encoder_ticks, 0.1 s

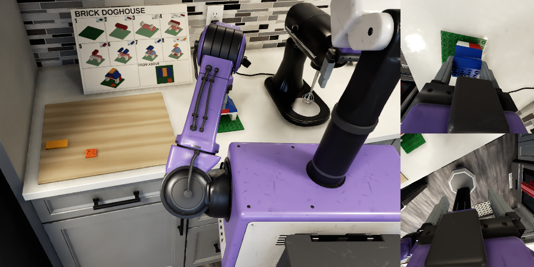R joints 170 35 48 110 4 -110 86, 359 -149 327, 0 0 -100, 0 -100 0, 94. L joints 135 -13 6 76 24 -67 131, 583 125 82, 1 0 -100, 98 21 1, 63. Torso joints 765. Base. Camera -325 270 795, 72 -7 -69, -4 -100 7
3977,2451,2594,3302,2098,796,3024,94,3582,1903,2114,2914,2319,1282,3535,63,765,0,0,2048

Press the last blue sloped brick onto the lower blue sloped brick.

3970,2446,2594,3294,2097,796,3021,94,3555,1902,2109,2909,2314,1302,3525,53,764,0,0,2048
